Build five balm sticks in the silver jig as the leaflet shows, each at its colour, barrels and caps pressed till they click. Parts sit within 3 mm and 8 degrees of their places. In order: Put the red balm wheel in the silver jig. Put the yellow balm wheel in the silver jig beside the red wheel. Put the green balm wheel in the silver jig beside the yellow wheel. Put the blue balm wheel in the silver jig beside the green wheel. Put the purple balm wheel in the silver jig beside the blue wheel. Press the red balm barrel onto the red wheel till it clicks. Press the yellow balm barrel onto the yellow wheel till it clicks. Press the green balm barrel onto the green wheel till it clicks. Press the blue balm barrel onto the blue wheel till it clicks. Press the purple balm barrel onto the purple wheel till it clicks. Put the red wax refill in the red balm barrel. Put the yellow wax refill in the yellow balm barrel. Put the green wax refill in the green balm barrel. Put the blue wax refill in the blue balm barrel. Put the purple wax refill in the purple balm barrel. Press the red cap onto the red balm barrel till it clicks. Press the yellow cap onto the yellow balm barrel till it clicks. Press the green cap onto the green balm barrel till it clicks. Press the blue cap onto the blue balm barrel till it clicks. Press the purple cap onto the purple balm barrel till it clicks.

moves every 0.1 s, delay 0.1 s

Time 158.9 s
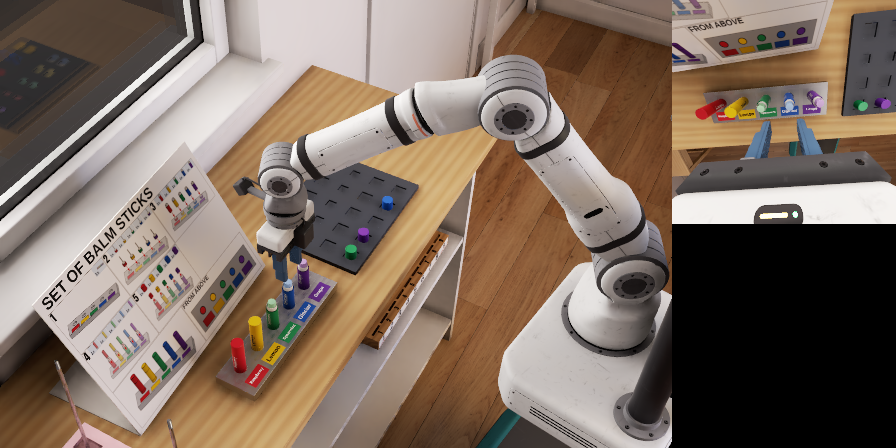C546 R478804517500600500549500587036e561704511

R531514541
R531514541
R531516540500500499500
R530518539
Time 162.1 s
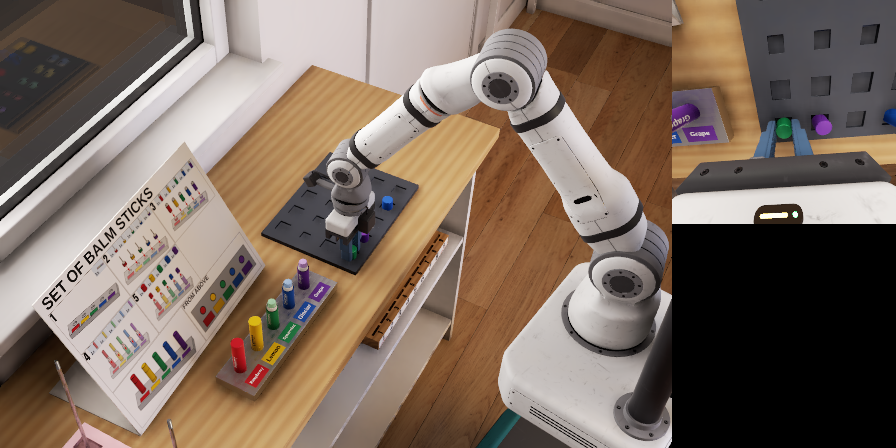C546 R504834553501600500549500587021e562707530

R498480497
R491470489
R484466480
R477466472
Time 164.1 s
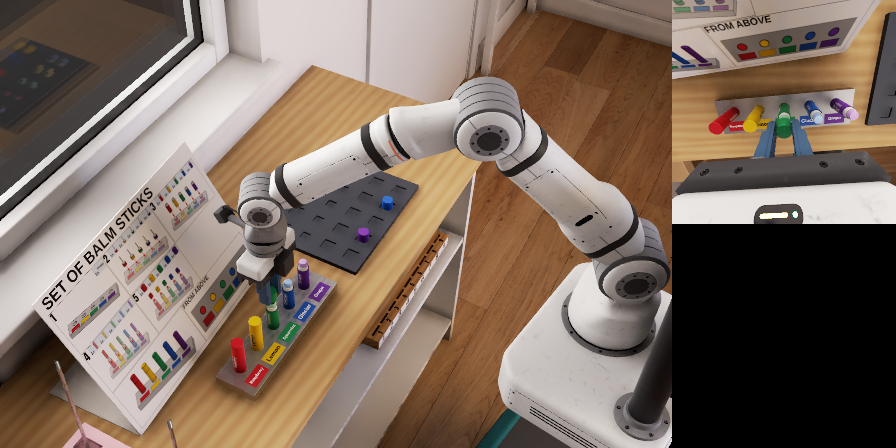C546 R468812508500600500549500587021e551712507

hold
R500501500
R500506500
R500512500
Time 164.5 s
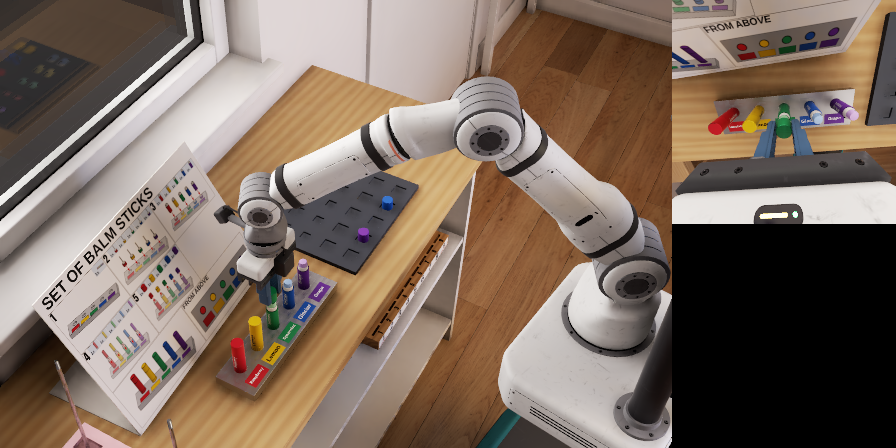C546 R468812508500600500549500587021e551712507

R500514500
R501513500
R501512500
R501511500
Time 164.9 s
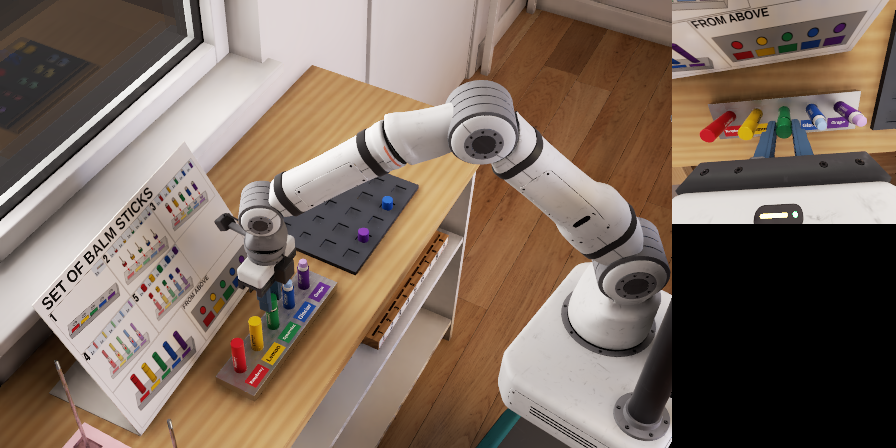C546 R468817508500600500549500587021e549713507

R500509501
R500508501
R500505500
R500501500
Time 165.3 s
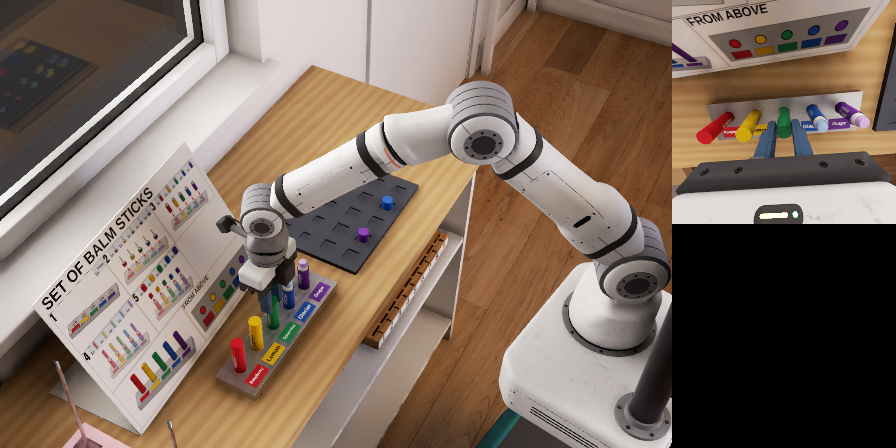C546 R468818508500600500549500587021e549714507

hold
hold
R500501500500500500512
hold
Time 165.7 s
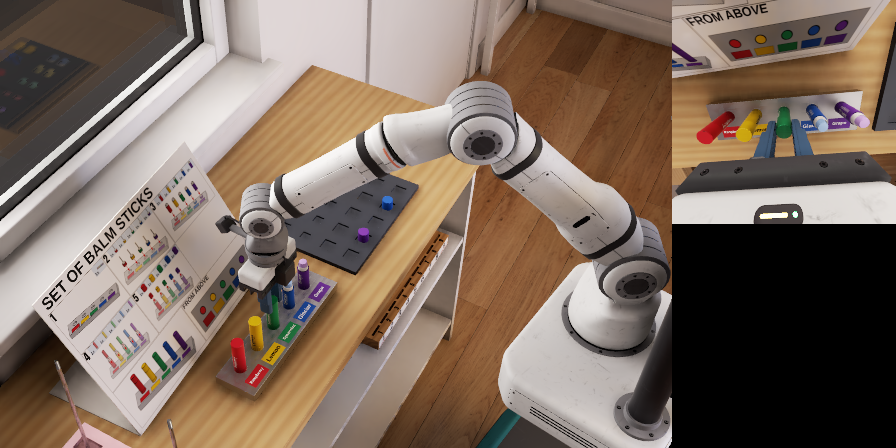C546 R468818508500600500549500587021e549714507

hold
hold
hold
hold
R500490500500500500503
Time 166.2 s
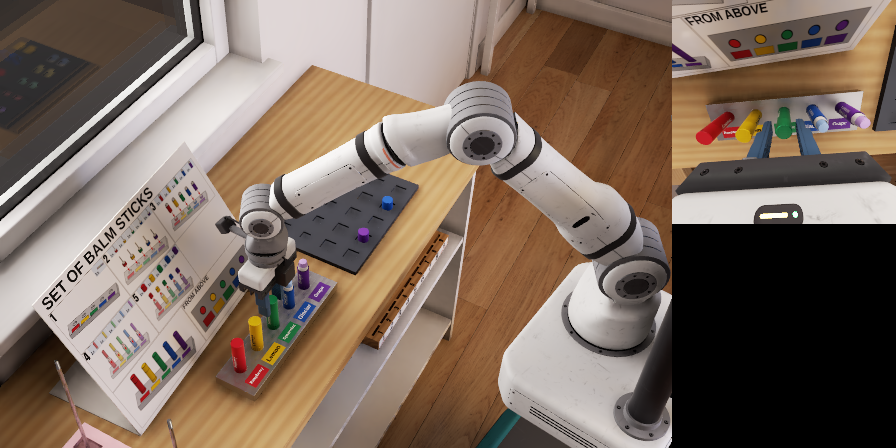C546 R468818508500600500549500587033e549714507

R500478501
R502465503
R505458507
R514465520
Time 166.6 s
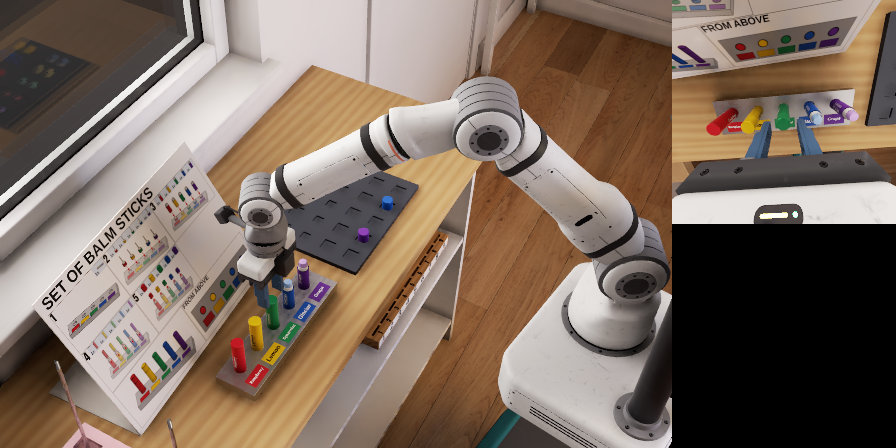C546 R468810508500600500549500587036e552711507

R524477533
R530491542
R531500543
R531507544
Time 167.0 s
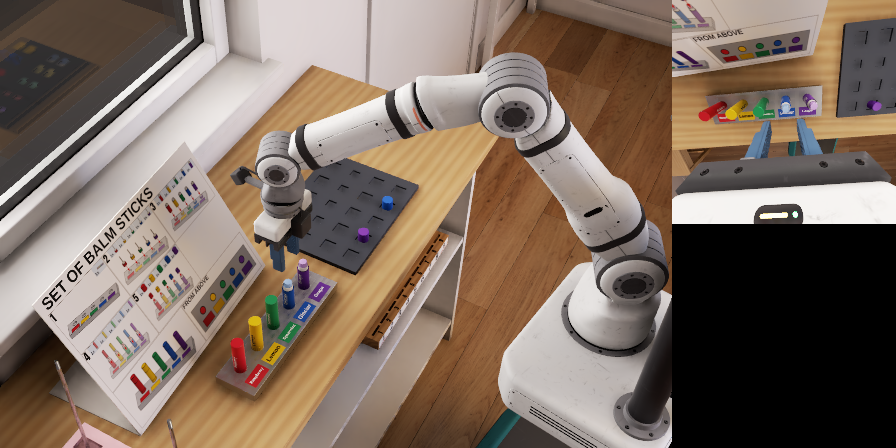C546 R477799520500600500549500587036e562704512

R531510544
R532511544
R532510543
R531510543
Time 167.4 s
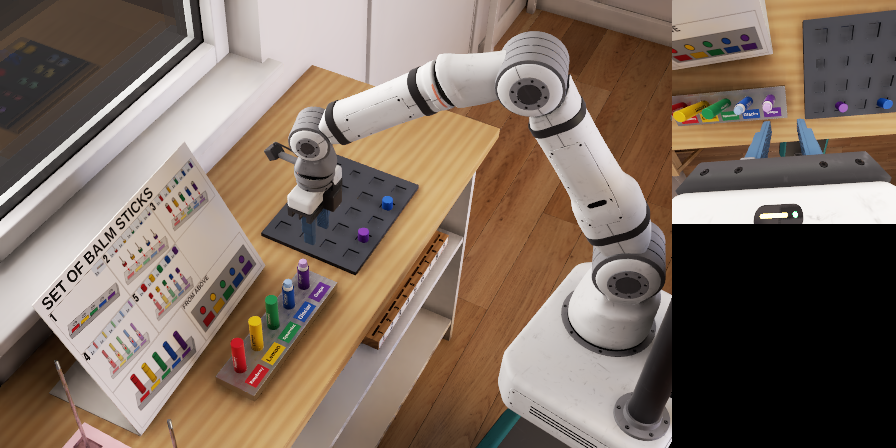C546 R490803539500600500549500587036e569700519

R531510543
R531510543
R531511543
R531512543
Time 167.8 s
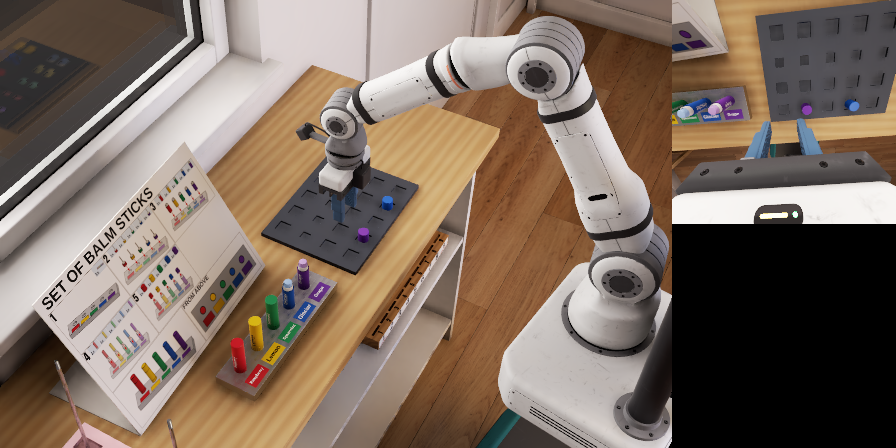C546 R502808558500600500549500587036e574699526

R531512543
R531514542
R529518540
R523522533
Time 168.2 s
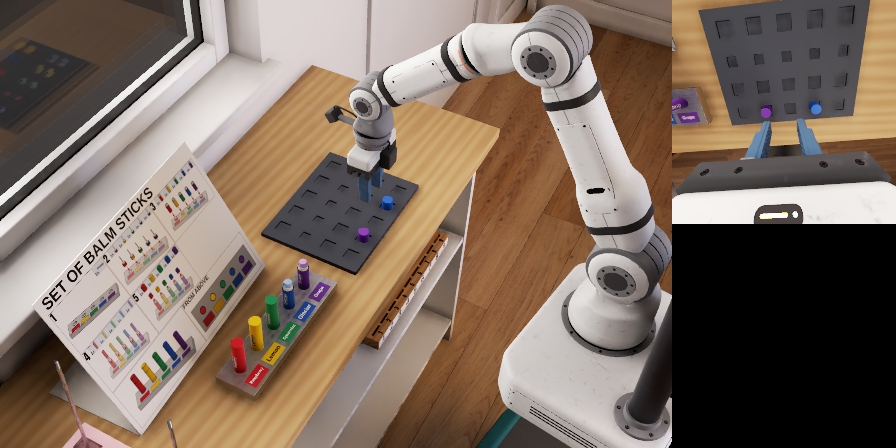C546 R515813576500600500549500587036e577699534

R517525525
R510525513
R504523504
R500516500
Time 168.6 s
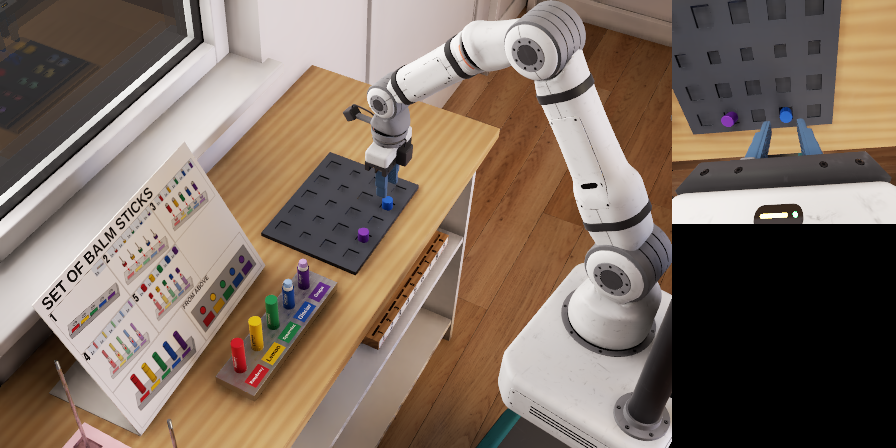C546 R523823587501600500549500587036e576703542

R499509500
R500503500
hold
hold
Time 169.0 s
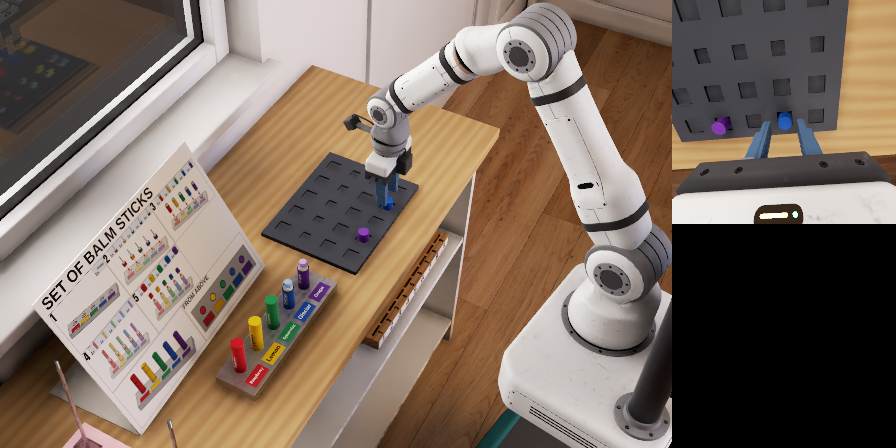C546 R523828587501600500549500587036e574705544

hold
R501506500
R501512501
R501514501
R501511500
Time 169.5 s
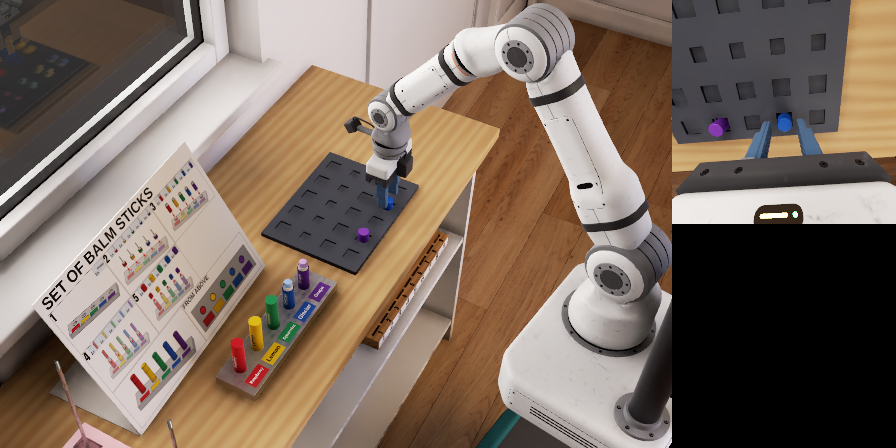C546 R523830587501600500549500587036e573706545

hold
R500502500
R500500500
hold
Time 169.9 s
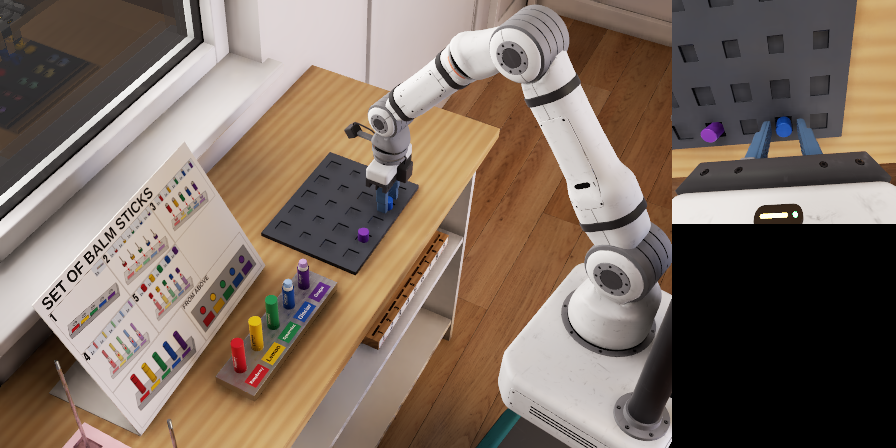C546 R523833587501600500549500587036e572707546

R500499500500500500464
R500500500
hold
hold
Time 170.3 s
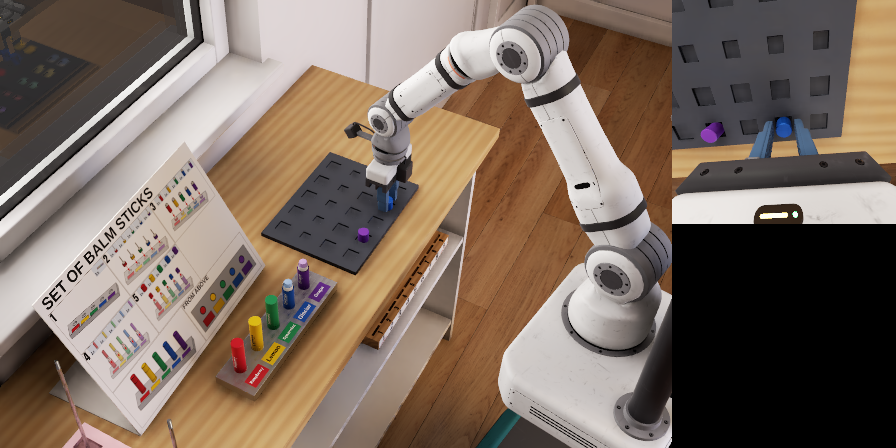C546 R523833587501600500549500587024e572707546

hold
hold
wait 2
R500490499
R498480496
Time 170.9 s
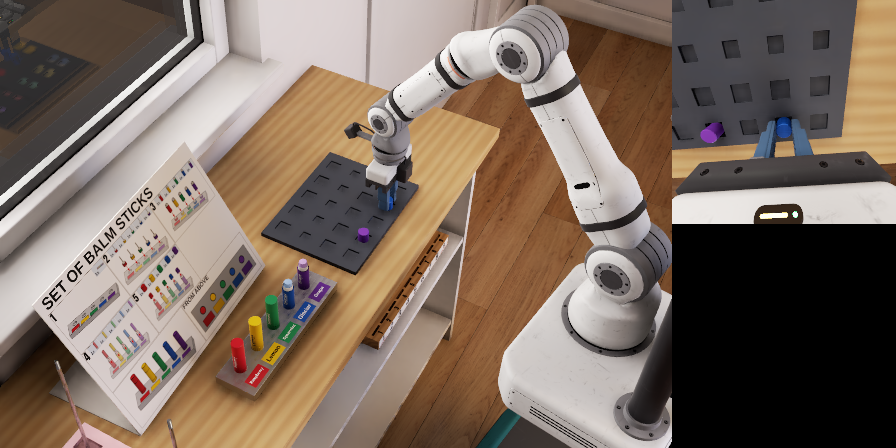C546 R523833587501600500549500587021e572707546

R490471486
R482469476
R475471467
R472476462
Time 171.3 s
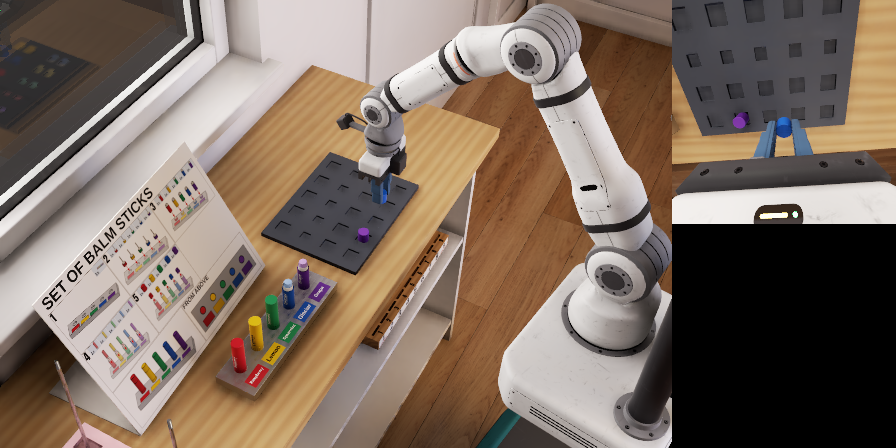C546 R518821580501600501549499587021e575703540

R470481459
R469483458
R469484457
R469484457
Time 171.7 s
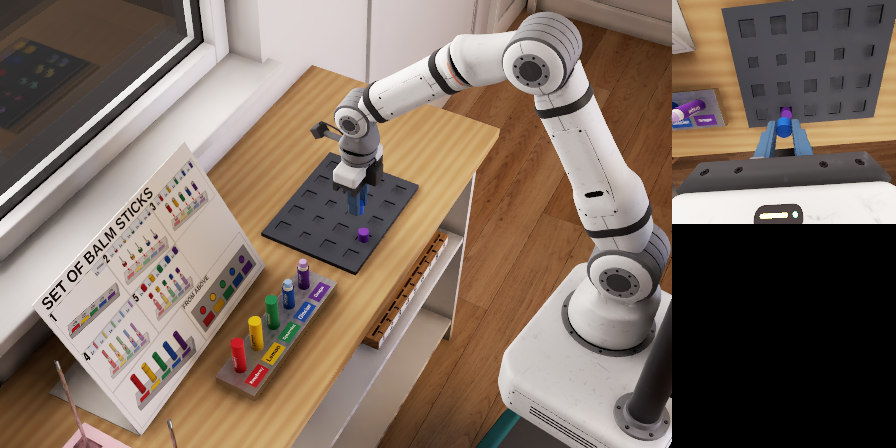C546 R505813563501600501549499587021e573700530

R469485458
R469485458
R468485458
R468486457
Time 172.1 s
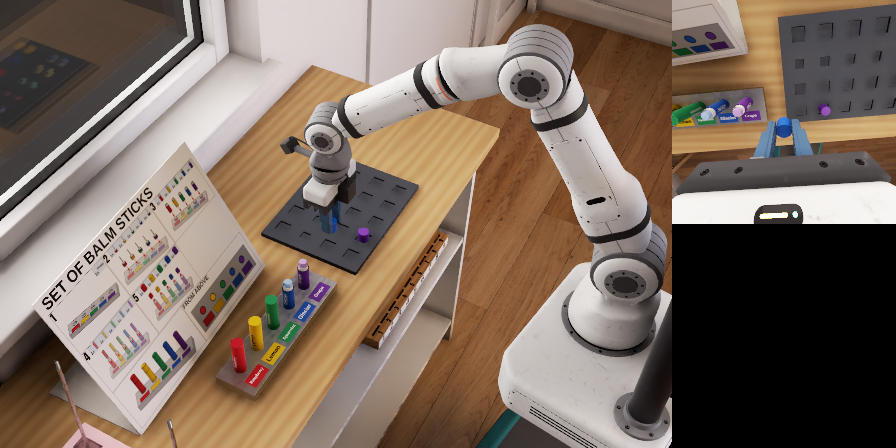C546 R493807544501600501549499587021e569700522

R469488457
R469491457
R471498461
R476507468
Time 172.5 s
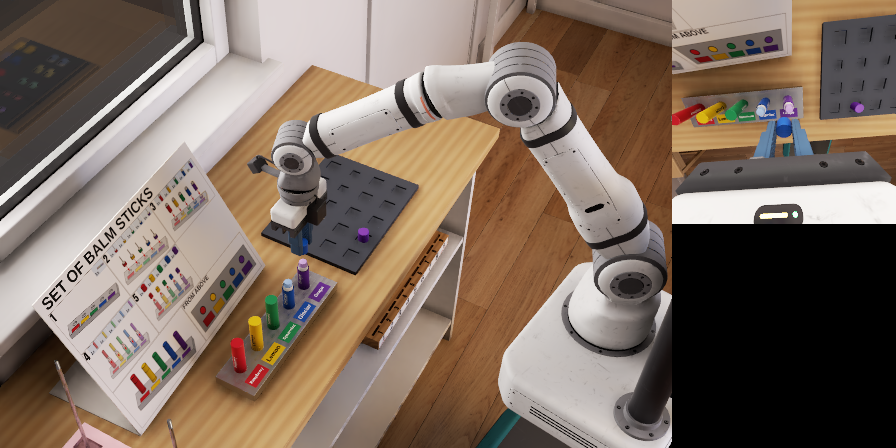C546 R480802526501600500549499587021e564703515

R486517481
R495522492
R500519499
R500511500
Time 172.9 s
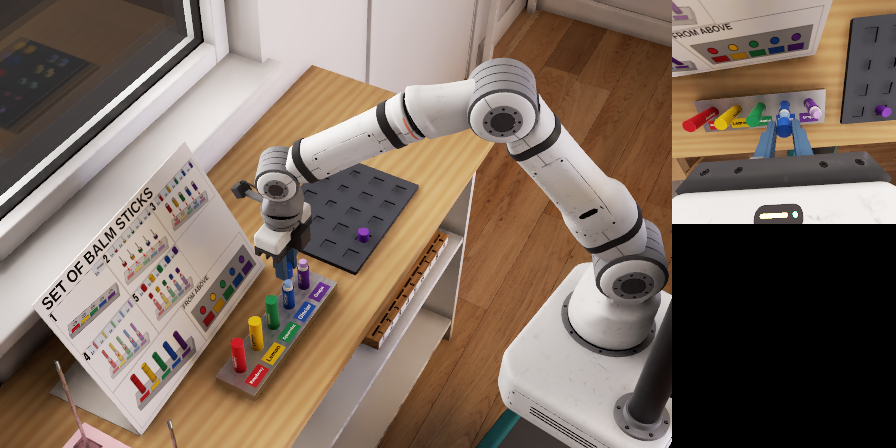C546 R475809519501600500549500587021e557707512

R500505501
hold
hold
hold
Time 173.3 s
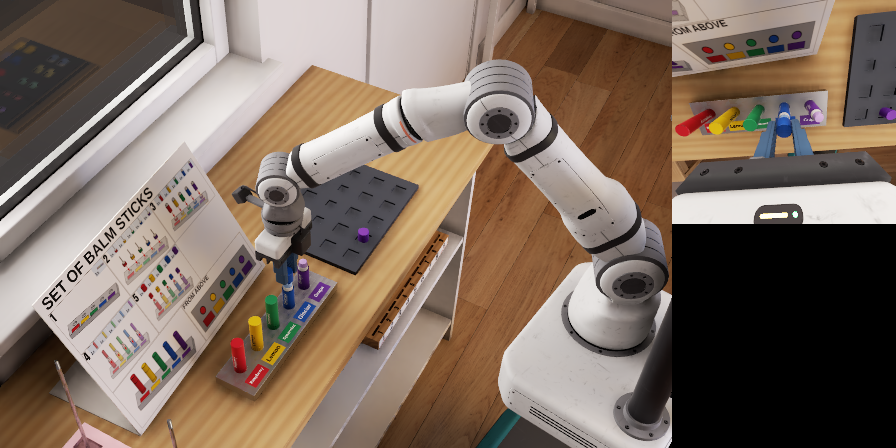C546 R475811519500600500549500587021e556708512

R500506500
R500512500
R500515500
R501513500
R501512500
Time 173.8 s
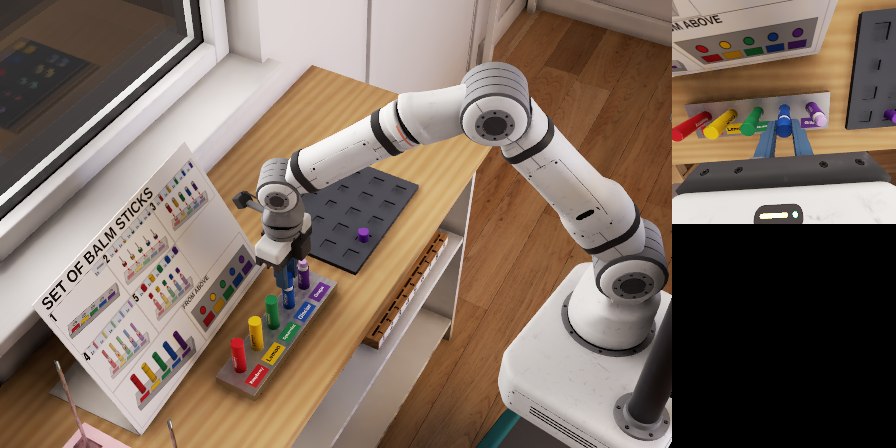C546 R475815519500600500549500587021e554709512

R500510500
R500509500
R500508500500500500500
R500504500
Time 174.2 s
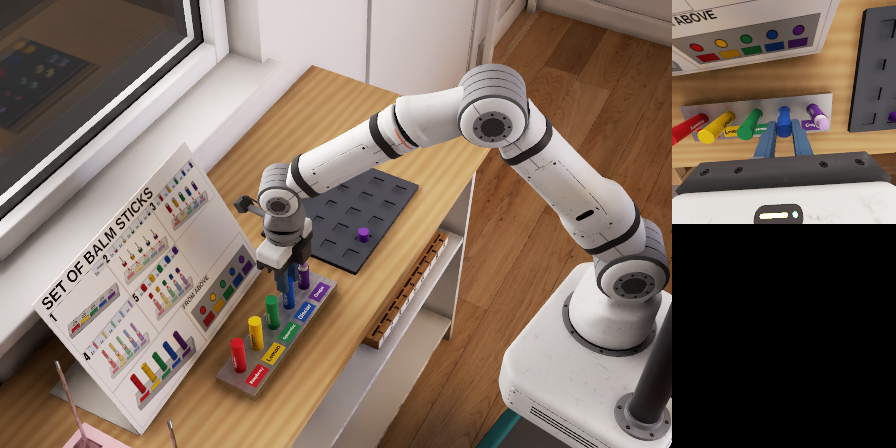C546 R475817519500600500549500587021e553710512

R501501500
R500500500
hold
hold
R500500500500500500512
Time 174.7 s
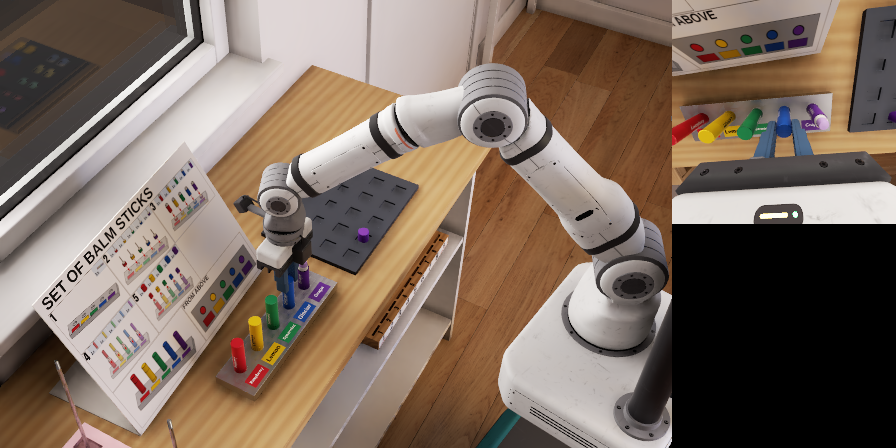C546 R475817519500600500549500587021e554710512

hold
hold
hold
R501500500
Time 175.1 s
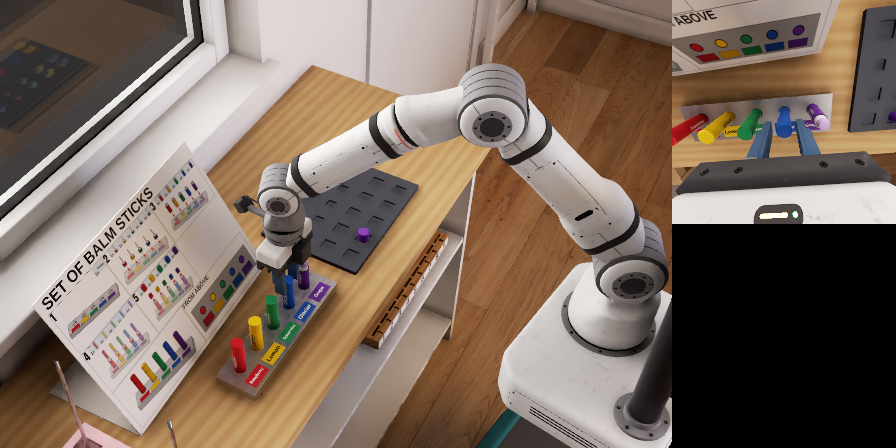C546 R475817519500600500549500587033e554710512

hold
hold
hold
R500491500500500500503
R500480500
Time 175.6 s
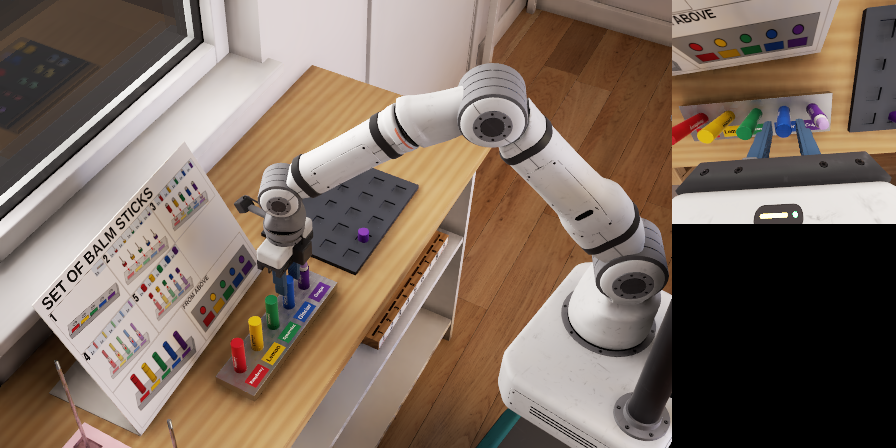C546 R475818519500600500549500587033e554710512

R501466502
R504460506
R514468518
R525482531
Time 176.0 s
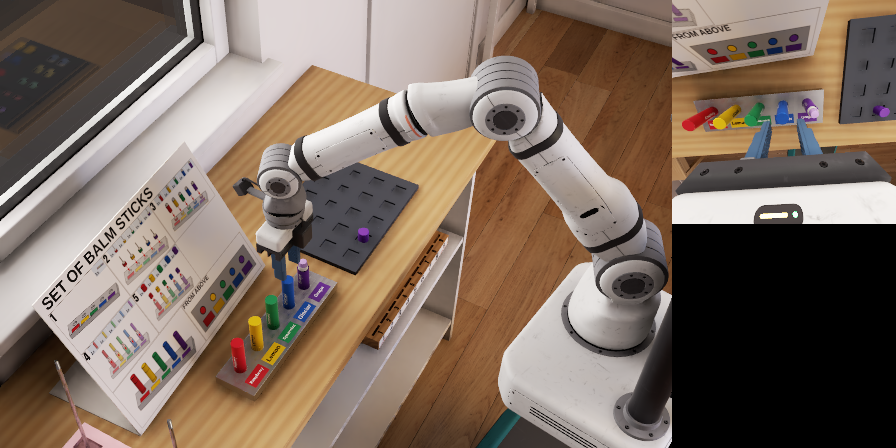C546 R476805520500600500549500587036e559706512

R532497538
R533507540
R532514539
R531517539
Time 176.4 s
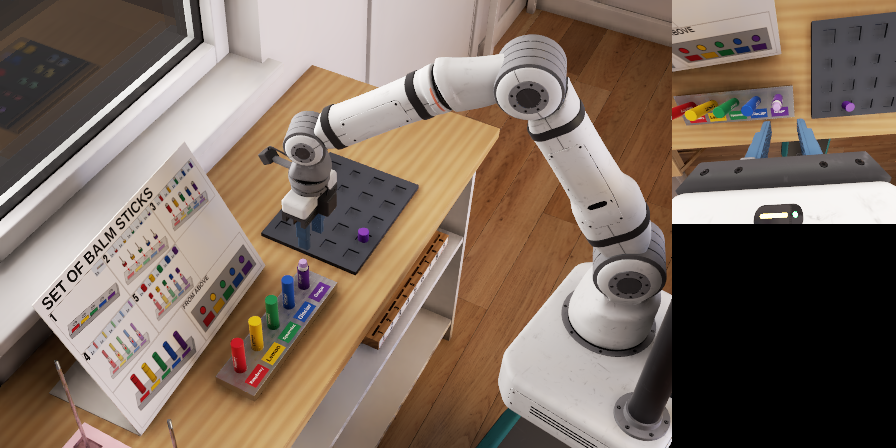C546 R487802535500600500549500587036e568700518

R532518539
R532519538501500499500
R530522537
R528525534
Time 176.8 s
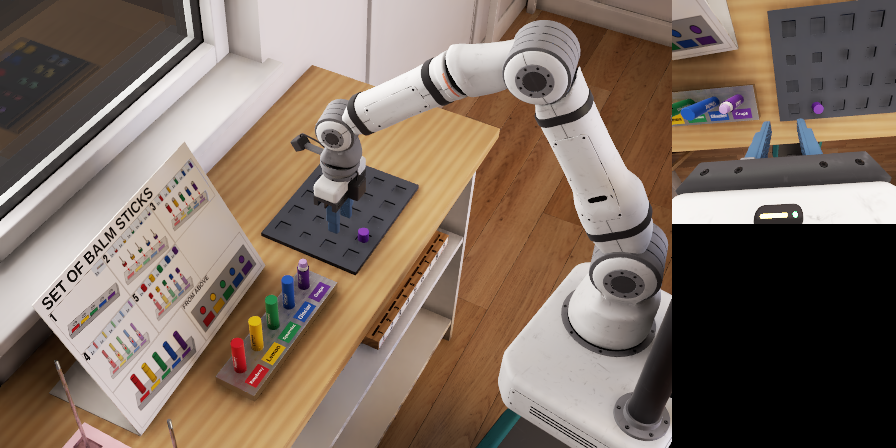C546 R500810552500600500549500587036e572699524

R522527527
R516528519
R508526510
R503522504
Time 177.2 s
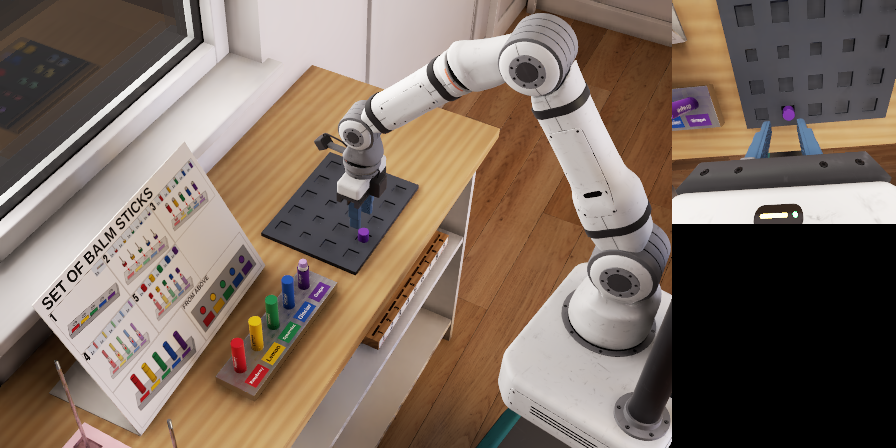C546 R509821564501600500549500587036e571701531

R501514500
R500508499
hold
R500501500
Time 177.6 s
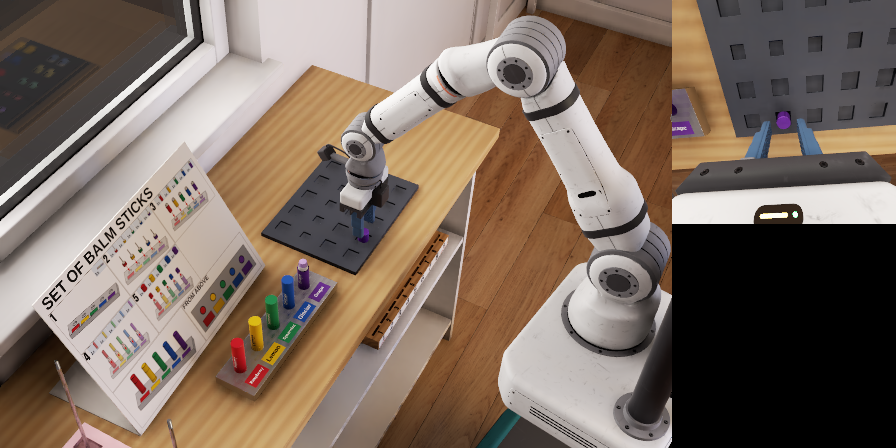C546 R510828565501600501549499587036e568704533

hold
hold
R500506500
R499512500
R499514500
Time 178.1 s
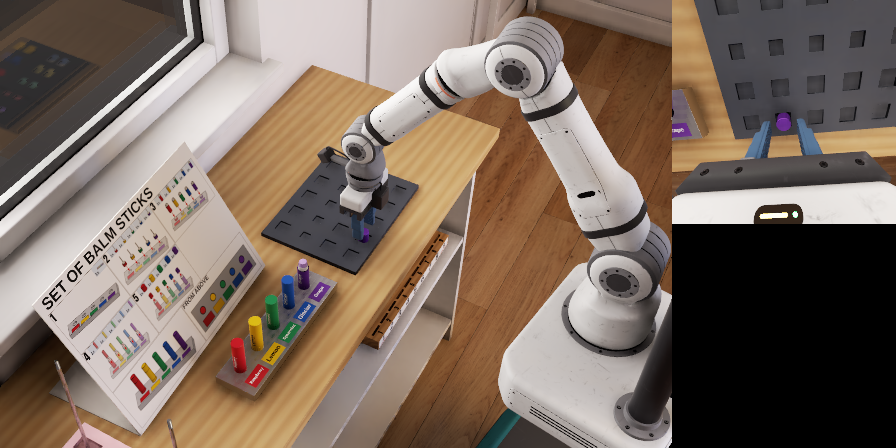C546 R510830565501600501549499587036e568704534

R500510500
R501506500
R500502500
hold
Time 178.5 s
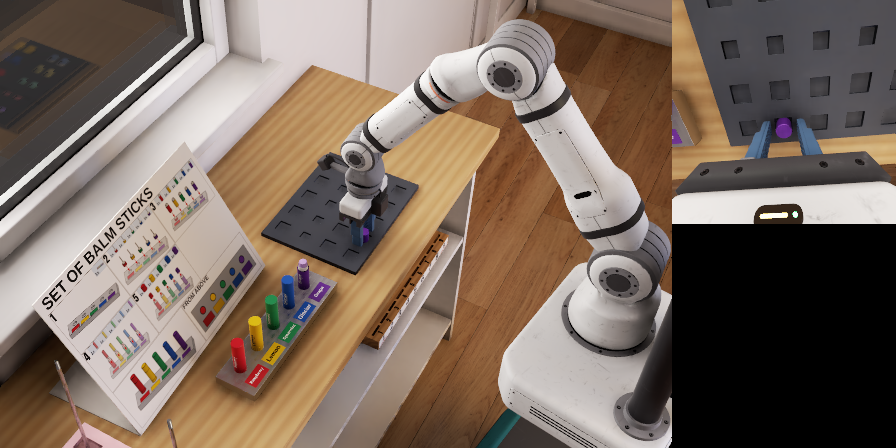C546 R510834565501600501549499587036e565706535

hold
R500499500500500500464
hold
hold
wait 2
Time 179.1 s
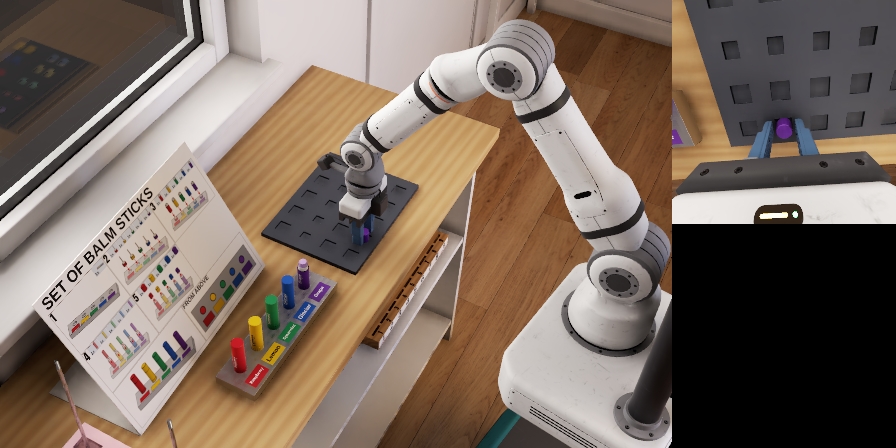C546 R510834565501600501549499587026e565706535

hold
hold
hold
R500491499
R498480497
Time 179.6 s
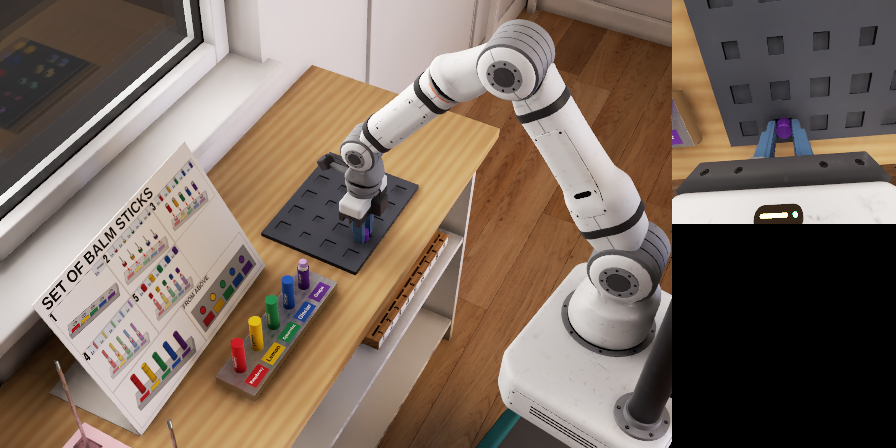C546 R510834565501600500549499587021e565706535

R492470490
R484465482
R477464475
R473467470
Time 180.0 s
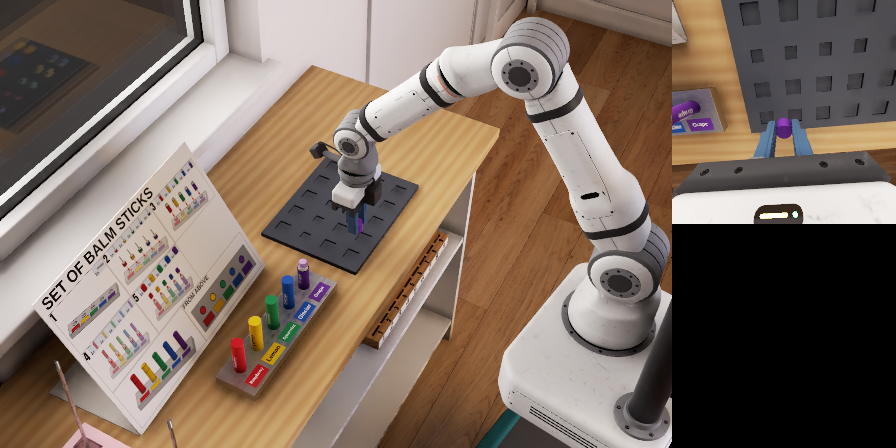C546 R505821559501600501549499587021e569702530

R470471467
R468473465
R468475464499500501500
R468479464
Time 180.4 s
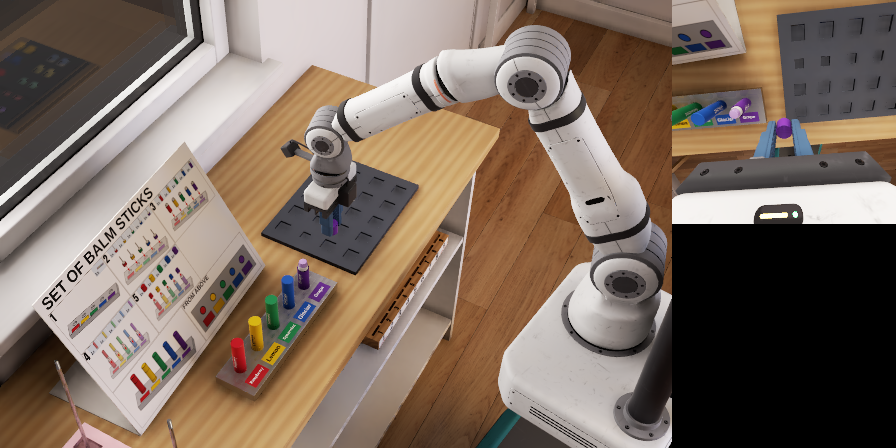C546 R493808545501600501549499587021e569701522

R471489467
R475500472
R485513483
R494520494
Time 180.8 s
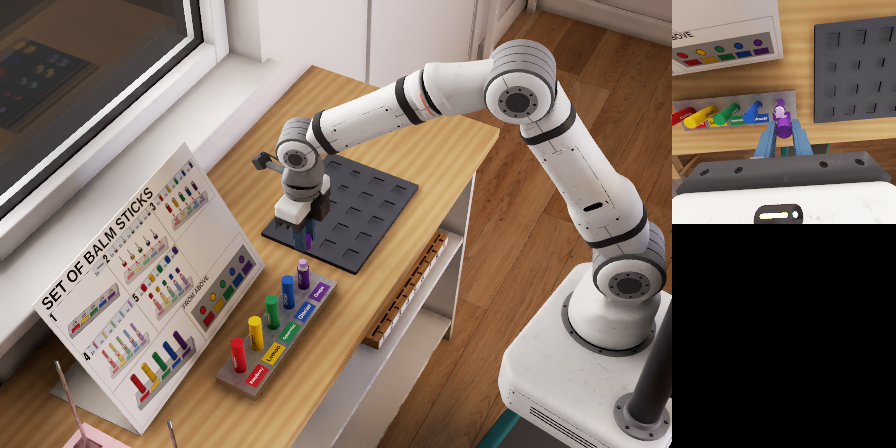C546 R482805532500600500549500587021e564703517

R499518500
R500511501
hold
R501501500
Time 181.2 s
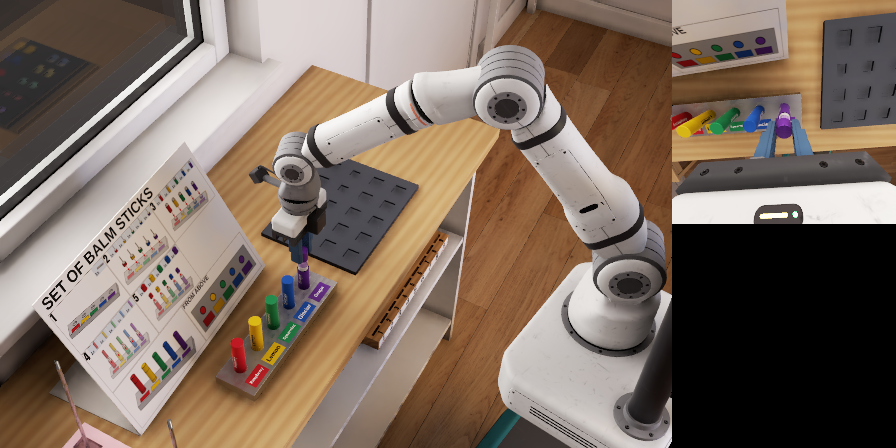C546 R481812531500600500549500587021e560705517

hold
hold
R500506500
R501513500
R501515500
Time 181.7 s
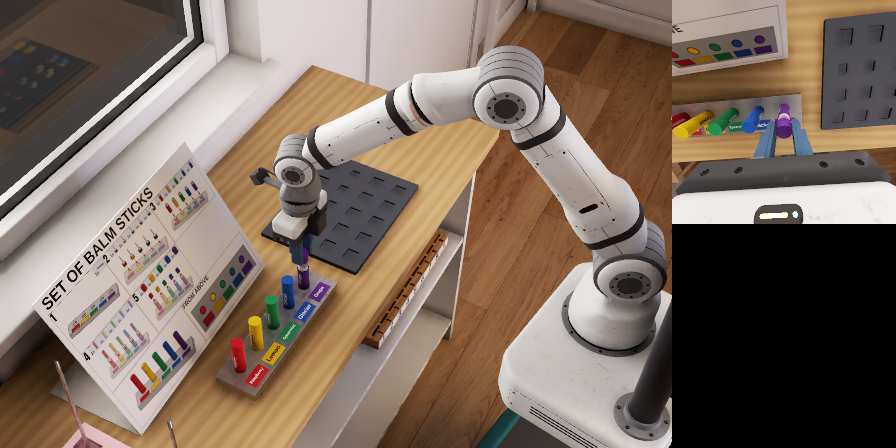C546 R481812531500600500549500587021e560706517

R500513500
R500511500
R500510500
R500509500
